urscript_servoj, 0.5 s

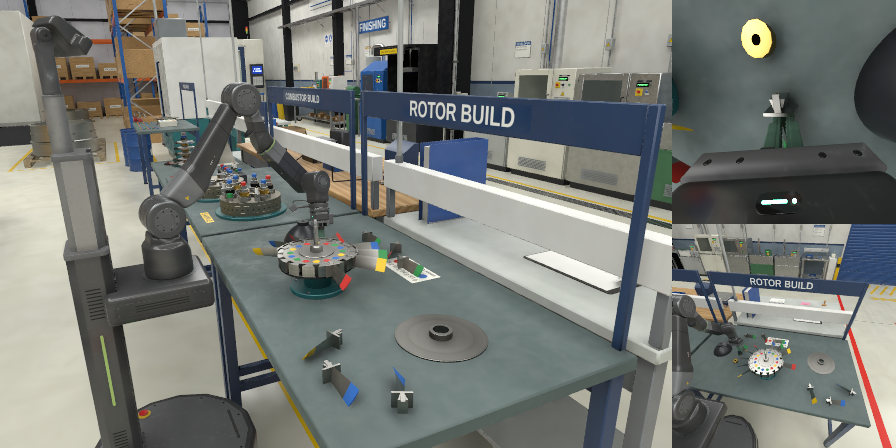R joints -7 47 90 -18 49 33, 558 -50 21, -5 -24 -97, 21 95 -25, 5. Torso joints 472. Base. Camera -52 -1519 593, 39 87 -29, 91 -42 -3
servoj([-0.1307, 0.8218, 1.5704, -0.3146, 0.8580, 0.5715])
rq_move(243)
set_torso([0.472])
set_base([0.000, 0.000, 0.0000])

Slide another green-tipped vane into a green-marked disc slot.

servoj([-0.0888, 0.6698, 1.5292, -0.2870, 1.0189, 0.4025])
rq_move(254)
set_base([0.000, 0.000, -0.0001])
